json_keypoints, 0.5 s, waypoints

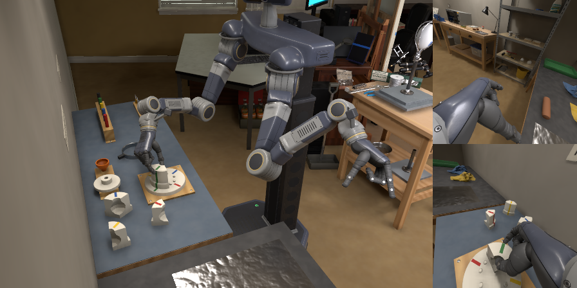R 535 131 103, -26 35 -90, 75 66 4, 23, tips 15 21 124, 15 73 125, 6 45 63, -10 43 56, -22 42 51. L 76 671 266, 51 50 -70, 71 -70 2, 72, tips 15 12 123, 16 -105 124, 6 -44 74, -10 -40 67, -21 -39 60. Base. Camera 734 1225 885, -31 -79 -53, -93 37 -1
{"right": {"points": [565.9, 89.0, 210.7, 518.8, 117.4, 102.0, 550.8, 145.5, 103.8], "thumb": [15.3, 21.3, 123.9], "index": [14.9, 72.8, 125.1], "middle": [6.2, 45.3, 62.5], "ring": [-10.0, 43.3, 55.7], "little": [-22.0, 41.8, 51.2]}, "left": {"points": [14.5, 611.1, 350.2, 108.4, 639.0, 267.1, 42.7, 703.3, 265.3], "thumb": [15.1, 12.3, 123.0], "index": [15.5, -105.5, 123.8], "middle": [5.9, -43.7, 74.3], "ring": [-9.7, -39.7, 66.5], "little": [-21.0, -39.0, 59.9]}, "base": [0.0, 0.0, 0.000]}

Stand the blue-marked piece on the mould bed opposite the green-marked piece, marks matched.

{"right": {"points": [563.6, 74.4, 233.9, 518.0, 103.9, 125.1, 547.0, 129.1, 126.6], "thumb": [15.3, 24.0, 123.9], "index": [14.9, 70.0, 125.1], "middle": [6.2, 43.3, 74.6], "ring": [-9.9, 40.0, 66.2], "little": [-20.9, 39.2, 59.7]}, "left": {"points": [40.5, 591.6, 344.3, 127.4, 626.5, 261.1, 75.8, 677.0, 259.7], "thumb": [15.2, -2.6, 124.1], "index": [15.5, -89.7, 125.1], "middle": [5.9, -43.7, 74.2], "ring": [-9.8, -39.8, 66.3], "little": [-21.4, -39.1, 60.1]}, "base": [-0.2, 0.1, 0.000]}
